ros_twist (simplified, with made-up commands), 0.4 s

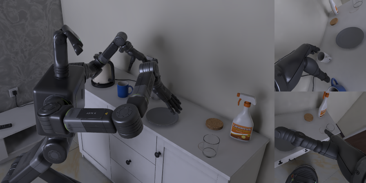R 465 28 259, -26 31 -91, 95 -8 -30, 96, tips 122 1 32, 34 146 93, 6 156 99, -23 148 93, -49 122 84. L 359 466 241, 3 7 -100, -100 7 -2, 96, tips 15 12 123, 21 -106 124, 4 -106 125, -13 -107 122, -28 -104 102. Camera 392 -1131 951, -2 88 -48, 100 3 0

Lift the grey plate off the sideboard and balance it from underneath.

right_twist: {linear: {x: -0.016, y: 0.022, z: -0.046}, angular: {x: 0.46, y: 0.46, z: -0.19}}
right_gripper: {position: 0.096}
right_thumb: {thumb_x: 0.000, thumb_y: 0.000, thumb_z: 0.000}
right_index: {index_x: 0.000, index_y: 0.000, index_z: 0.000}
right_middle: {middle_x: 0.000, middle_y: 0.000, middle_z: 0.000}
right_ring: {ring_x: 0.000, ring_y: 0.000, ring_z: 0.000}
right_little: {little_x: 0.000, little_y: 0.000, little_z: 0.000}
left_twist: {linear: {x: -0.021, y: -0.016, z: -0.058}, angular: {x: 0.12, y: -0.03, z: -0.11}}
left_gripper: {position: 0.096}
left_thumb: {thumb_x: 0.000, thumb_y: 0.000, thumb_z: 0.000}
left_index: {index_x: 0.000, index_y: 0.000, index_z: 0.000}
left_middle: {middle_x: 0.000, middle_y: 0.000, middle_z: 0.000}
left_ring: {ring_x: 0.000, ring_y: 0.000, ring_z: 0.000}
left_little: {little_x: 0.000, little_y: 0.000, little_z: 0.000}
